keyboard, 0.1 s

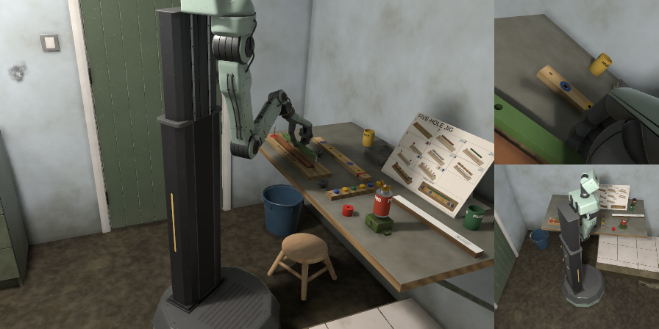R 263 791 1904, 3 100 -5, 94 -1 34, 18, tips 19 37 149, 31 73 150, 8 74 150, -14 51 68. Base. Camera 854, 1 43 90, 100 -2 0

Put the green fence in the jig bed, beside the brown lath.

> f2 x14
